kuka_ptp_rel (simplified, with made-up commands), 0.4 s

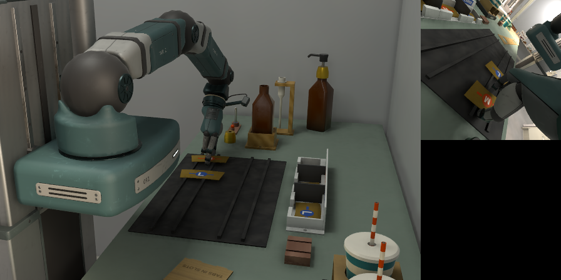R joints -88 76 46 95 171, 92 544 16, -10 -1 -100, 9 -100 0, 29, tips 16 17 125, 15 77 125, 7 43 70. Torso joints 647. Base. Camera 474 -734 526, -27 91 -33, 96 29 0

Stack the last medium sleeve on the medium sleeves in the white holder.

PTP_REL {A1 0.72, A2 -6.97, A3 6.45, A4 -0.84, A5 -9.64}
GRIP(13.7)
SET_index({index_x -0.3, index_y -1.0, index_z -0.7})
